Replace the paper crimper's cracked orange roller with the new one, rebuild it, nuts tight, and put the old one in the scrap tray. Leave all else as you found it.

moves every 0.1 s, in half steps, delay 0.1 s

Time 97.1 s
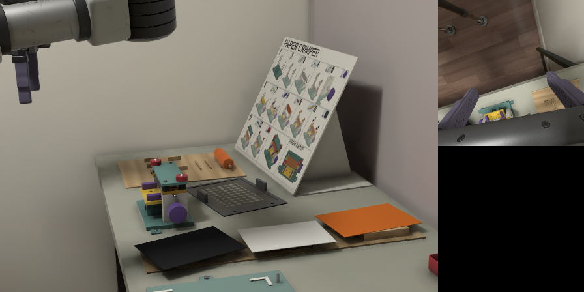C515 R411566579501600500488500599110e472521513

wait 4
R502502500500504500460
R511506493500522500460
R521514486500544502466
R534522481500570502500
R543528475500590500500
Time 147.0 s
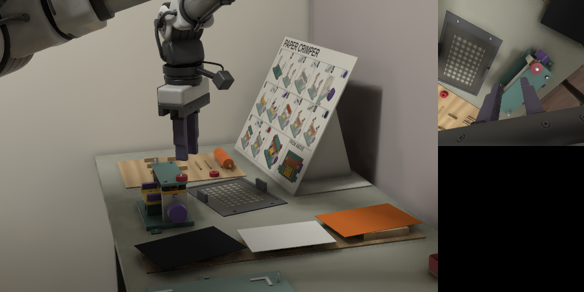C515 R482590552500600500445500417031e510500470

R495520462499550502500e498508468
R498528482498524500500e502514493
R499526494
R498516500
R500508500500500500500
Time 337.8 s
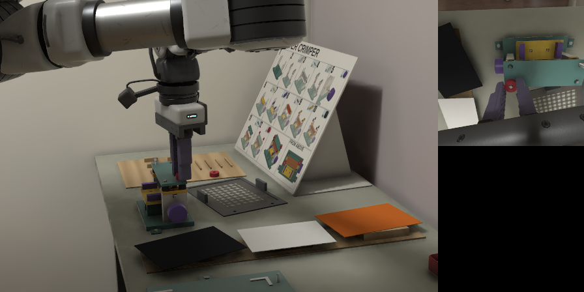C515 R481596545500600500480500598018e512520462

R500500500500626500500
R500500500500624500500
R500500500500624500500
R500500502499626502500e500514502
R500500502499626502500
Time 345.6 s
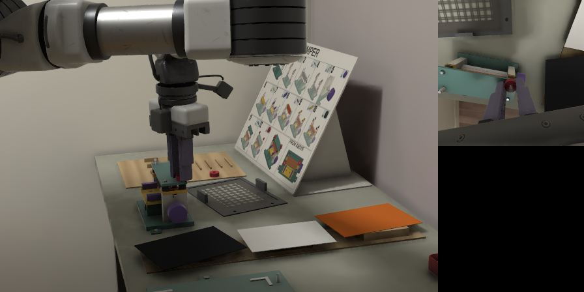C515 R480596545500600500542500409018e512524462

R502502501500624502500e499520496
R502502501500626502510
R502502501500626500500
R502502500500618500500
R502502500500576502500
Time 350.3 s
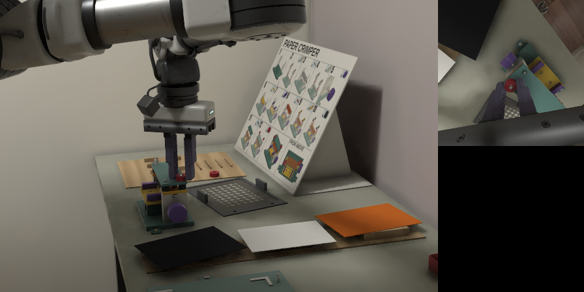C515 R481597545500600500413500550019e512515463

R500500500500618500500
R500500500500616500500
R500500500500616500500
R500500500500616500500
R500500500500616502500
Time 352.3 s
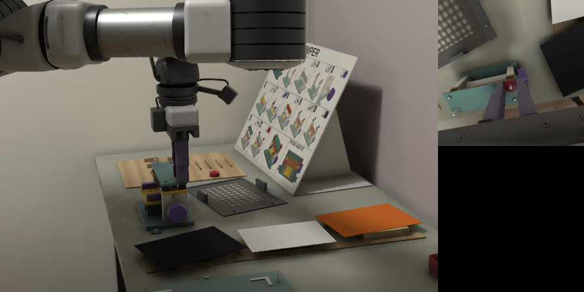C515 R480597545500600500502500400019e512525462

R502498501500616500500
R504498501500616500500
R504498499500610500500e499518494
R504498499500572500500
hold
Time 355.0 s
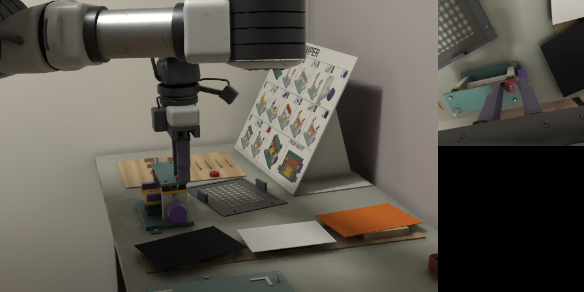C515 R481597545500600500533500406028e512524461

R500500500500384498500
R500500500500384500500
R500500500500384500500e500498500
R500500500500384500500
R500500500500384500500
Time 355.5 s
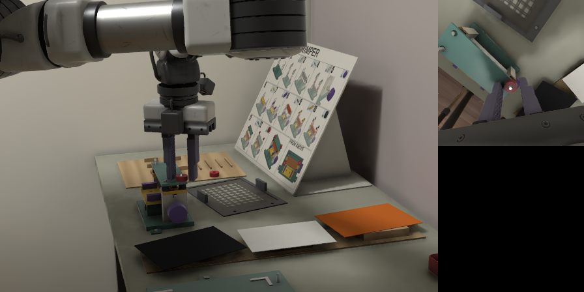C515 R481597545500600500600500491028e512521462

R500500500500384500500
R500500500502384500500
R500500500502384500482
R500500500500384500500
R500500500500392500500
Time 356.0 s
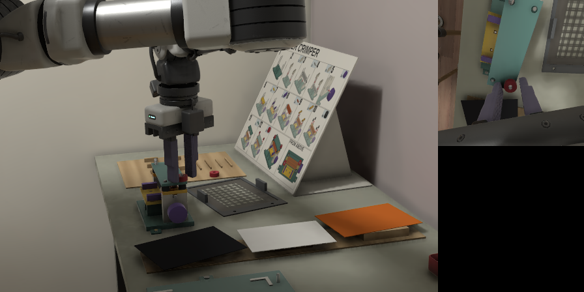C515 R481597545500600500558500581025e512519463

R500500500500430500500
hold
hold
hold
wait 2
R500500500500546500500
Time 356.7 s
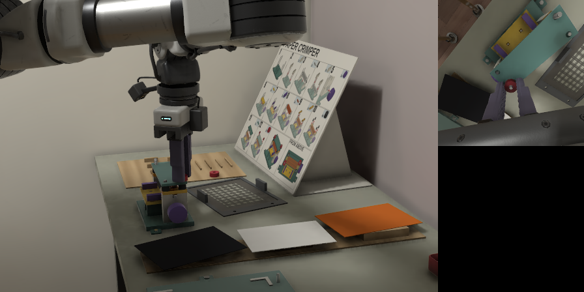C515 R481597545500600500531500595019e512518463

R500500502500592500500e501510496
R500500502500614500500
R500500502500616500500
R500500500500616500500
R500500500500616500500e501512496
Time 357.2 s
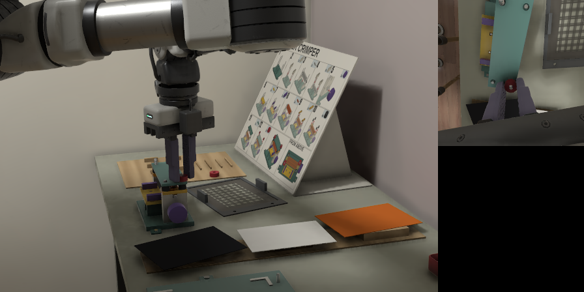C515 R481597545500600500591500541019e512520462

R500498502500616500500
R500498502500618500500
R502500500500618500500
R502500500500614502500
R500500500500496500500
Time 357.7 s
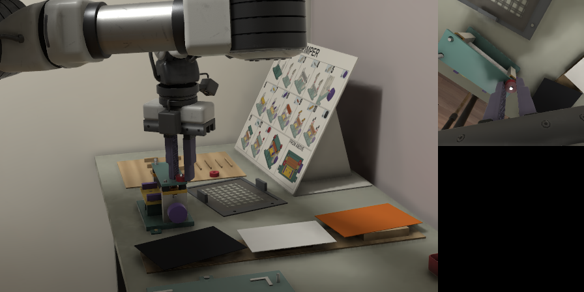C515 R481597545500600500582500443018e512522462

hold
hold
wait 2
R500500500500498500514
hold
hold
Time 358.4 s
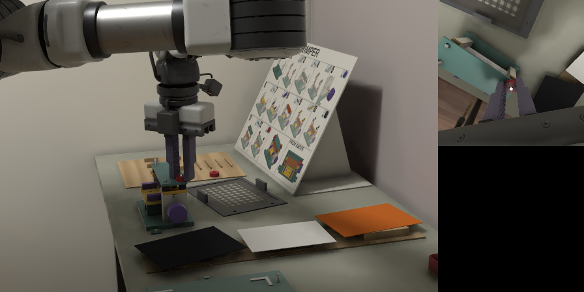C515 R481597545500600500588500453018e512521462

hold
R500500500500498500500
hold
hold
R500490500
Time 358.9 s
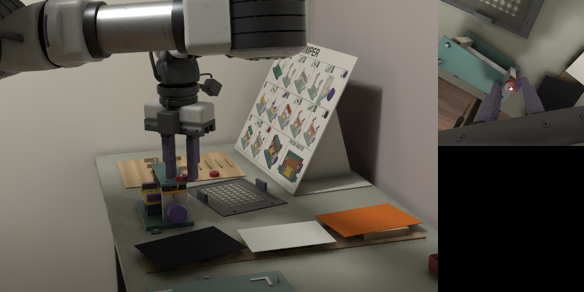C515 R481597545500600500589500453032e512521462

R500474500
R501468510500496500500
R504472526500490500500
R512484555498482500500
R517492582500474500500
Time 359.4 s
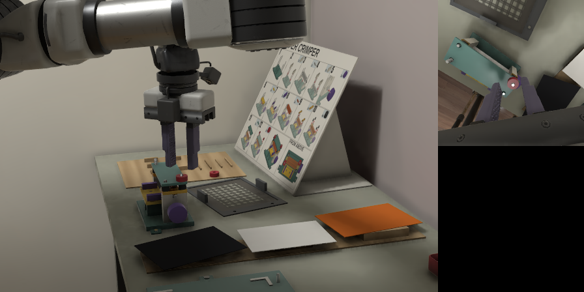C515 R481591549500600500591500458032e513518467

R520498604500466500500
R523500616500462500500
R523500622500460500500
R523502624502460500500
R525502622502460500500e486522607
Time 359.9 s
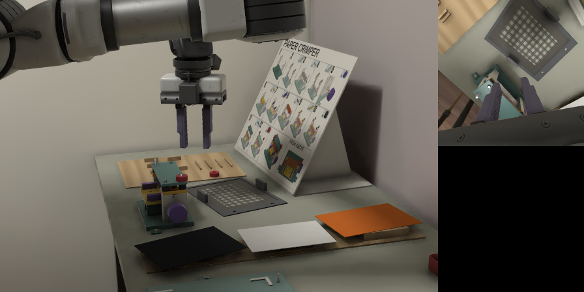C515 R487590577500600499599500488032e514520495

R525504622502460500500
R522514610502464500500
R519530592502470500500
R515554566502478500500
R511574543502486500500
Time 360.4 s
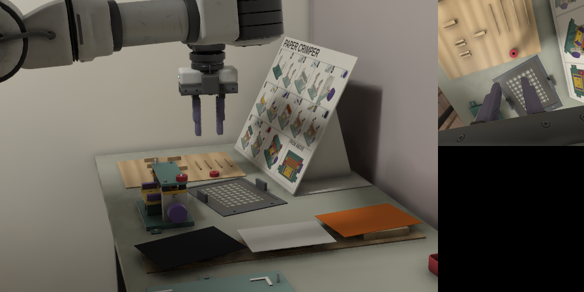C515 R492593603500600500598500518032e509525515

R506570523
R504552507501498498500
R500528502
R500514500
R500506500500500500500
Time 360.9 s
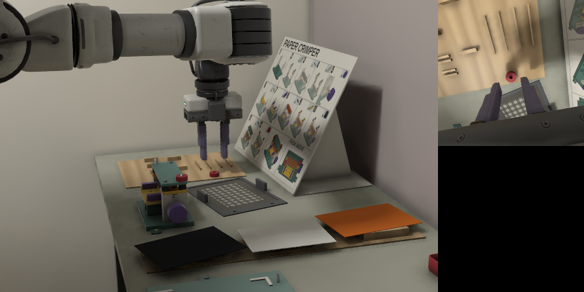C515 R494608609500600500597500524032e506533521

hold
hold
R500514500
R500530500
R500538500
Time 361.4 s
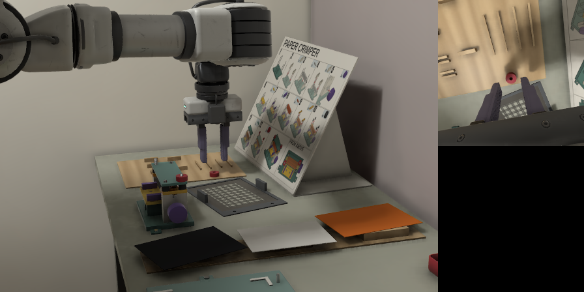C515 R494609609500600500597500524032e506533521

R500532500
R500520500
hold
hold
R500498500500500500477
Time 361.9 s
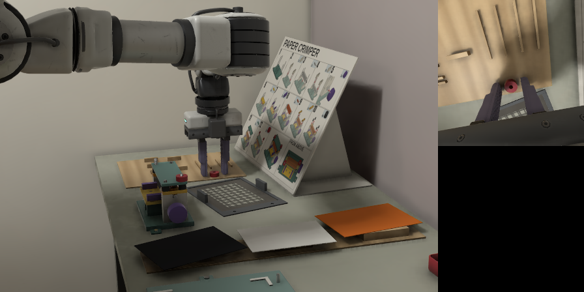C515 R494616609500600500597500524032e505537522

hold
hold
hold
hold
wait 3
R502484500
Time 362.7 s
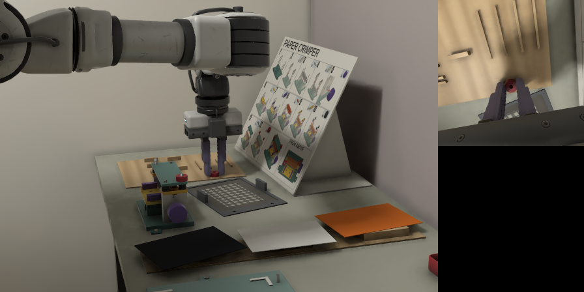C515 R494615609500600500597500524018e505537522

R500462500
R500428498500498500500
R497406495500488500500
R489402482500460500500
R480416468500428500500
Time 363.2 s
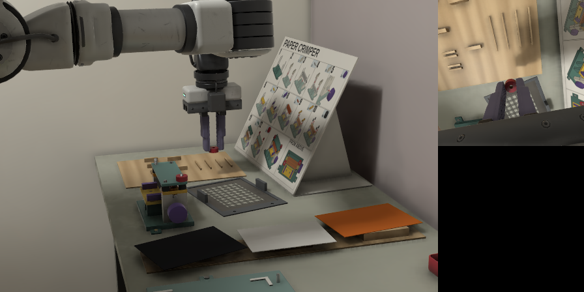C515 R493597608501600500593499536018e507527519

R473442457500404500500
R470464454500394500500
R469482452500390500500
R469492452500388500500
R469498452500388500500
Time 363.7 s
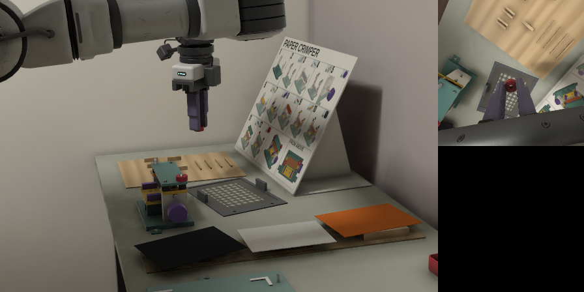C515 R485588596500600501527499596018e511522509

R469500452500388500500
R469500452500388500500e507508471
R469500452500388500500
R470500454500390500500
R470500454500390500500
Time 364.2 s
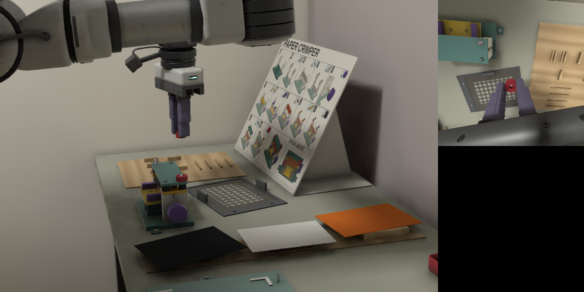C515 R478588585500600501441499580018e513523502

R469500452500388500500
R467500453500388500500
R470504454500392498500
R473508457500400498500
R480518470500428500500
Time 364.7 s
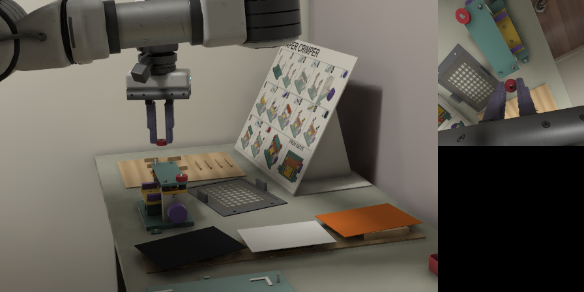C515 R469589572500600500401500487018e514522493

R490524484500458500500
R496520493
R499508496500496500500
R500500500
hold
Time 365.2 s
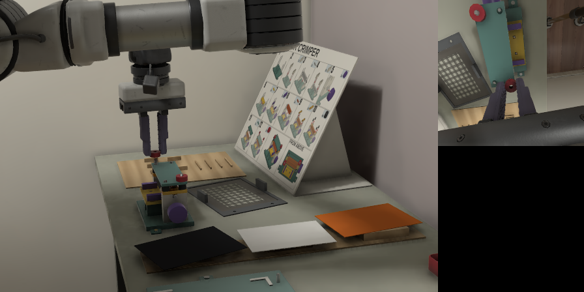C515 R468592569500600500405500468018e514524492

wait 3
R500502500
R500506500
R500508500
R500508500
R500510500
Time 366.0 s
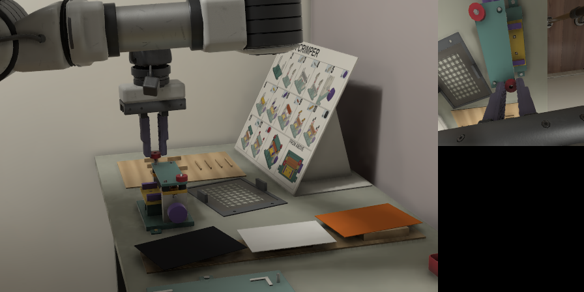C515 R468593569500600500405500468018e514525492

R500510500
R500510500
R500506500
hold
hold
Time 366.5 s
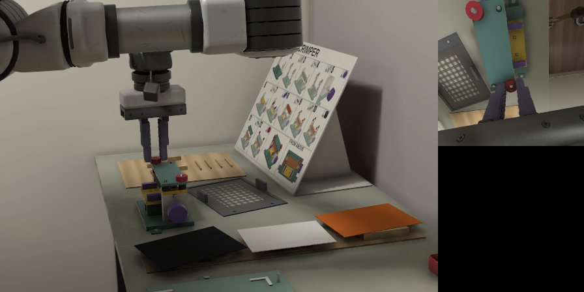C515 R468595569500600500405500468018e514525492

R500502500500550500500e500510500
R500502500498598500500
R500502500499622502500
R500502502500624502500
R500502502500624500500e500512500
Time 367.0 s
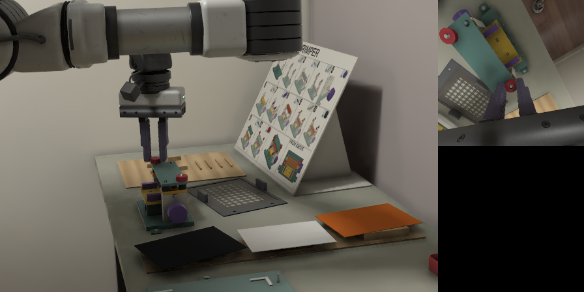C515 R468595569500600500406500533018e514527492

R500500502500624500500
R500500500500626502500
R502500500500626500500e498514500
R502500500498624500500
R502500500500624502500
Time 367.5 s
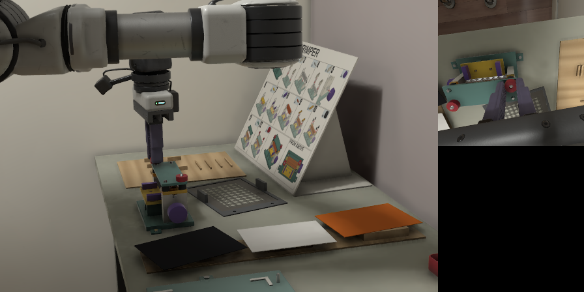C515 R468595569500600500488500599018e514530492

R502500500500624500500
R502500500498624500500e499516502
R502500500498624500500
R502500500498624500500
R502500500499624502500e499516496
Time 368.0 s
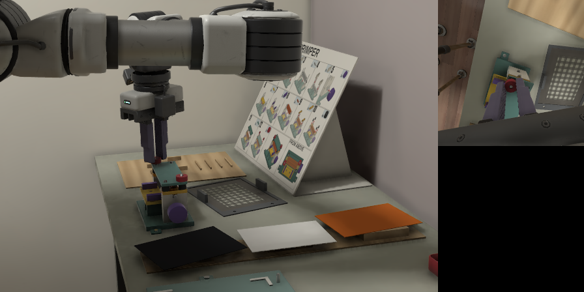C515 R468595570500600501584499555018e514533492

R502500500499624502500
R502500500499624502500
R501500498498624500500e498516500
R501500498498624500500
R501500498499622502500
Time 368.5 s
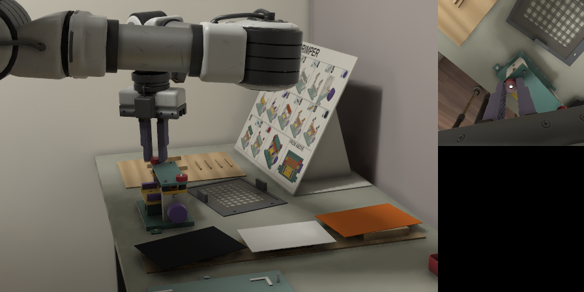C515 R468595570500600500591500459018e514537492

R500500498498622500500e498522499
R500500498498624500500
R500500500498624500500
R500500500498624500510
R502500500498624500500e496528499
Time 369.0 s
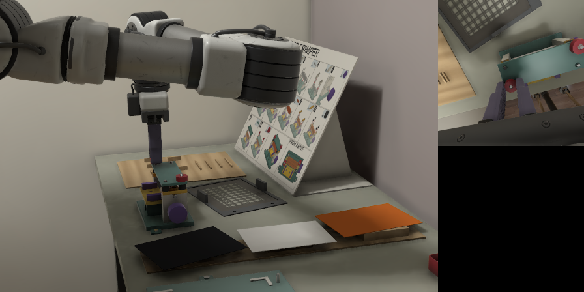C515 R468596569500600500494500400018e513543491

R502500500498616500500
R502500500498574500500
R500500500499530502500
hold
R498500500500500500500
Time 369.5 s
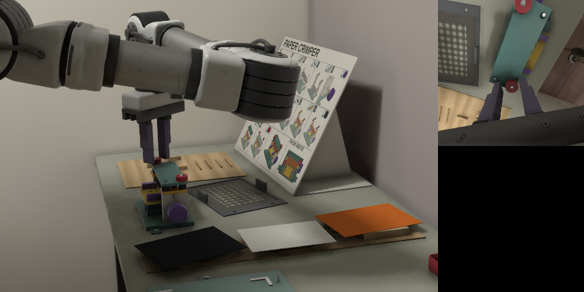C515 R468595569500600500433500426028e512547491

hold
hold
hold
R500500500500450500500
R500500500500400500500
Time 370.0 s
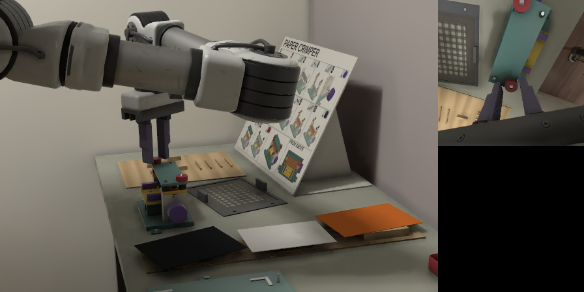C515 R468595570500600500433500426028e512546491

R500500500500376500500
R500500500500374500500
R500500500502374500500
R500500500502376500500e503484497
R500500498500376500500
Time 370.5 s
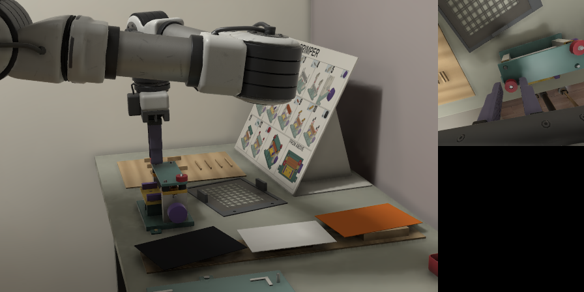C515 R468596570500600500538500408028e514539491

R500500500500374500500
R500500500500374500500
R500500500502376500500
R500500500502376500500e500490500
R500500500500374500500
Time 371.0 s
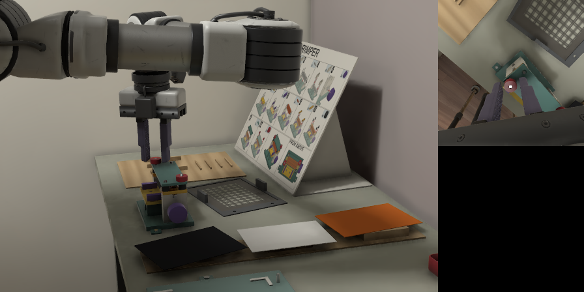C515 R468596569500600500600500494028e514535492

R500500500500374500500
R500500500500376500500
R500500500500376500500
R500500500500374500500
R500500500502374500500e501494496
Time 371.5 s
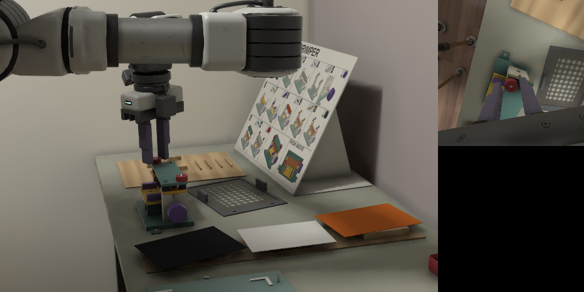C515 R468596569500600500549500587028e514530492

R500500500502376500500
R500502500500376500500
R500502500500374500500
R500500500500374500500e500492502
R500498500500374500500
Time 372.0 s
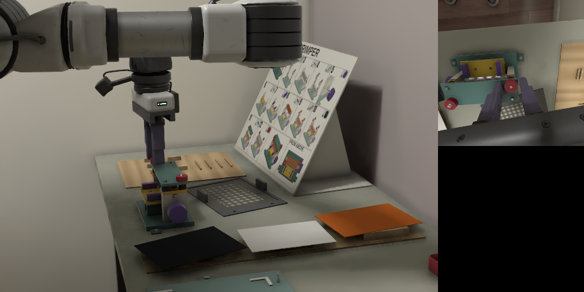C515 R468596569500600500442500582028e514528492

R500500500500376500500
R500500502502376500482
R500502500500374500500
R500500500500382500500
R500500500500424500500
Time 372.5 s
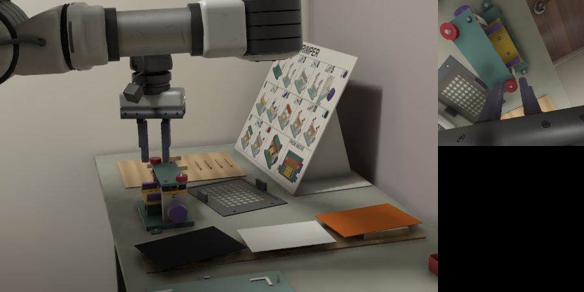C515 R468596569500600500400500495020e514526492

hold
hold
hold
hold
hold
R500500500500550500500
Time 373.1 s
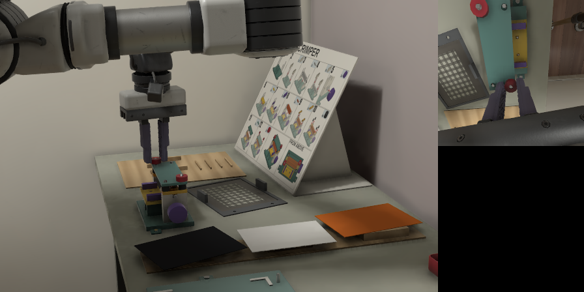C515 R468596569500600500407500462019e514526493

R500500500500600500500
R500500500500622500500
R500500500500624500500e500512500
R500500500500624500500
R500500500500626500500
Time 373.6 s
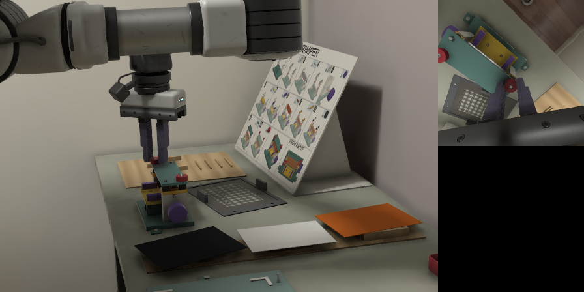C515 R468596569500600500419500558019e514527492

R500500500498626500500
R500500500498626500500
R500498500498624500500
R500498500498624500500e501512498
R500498500498626500500
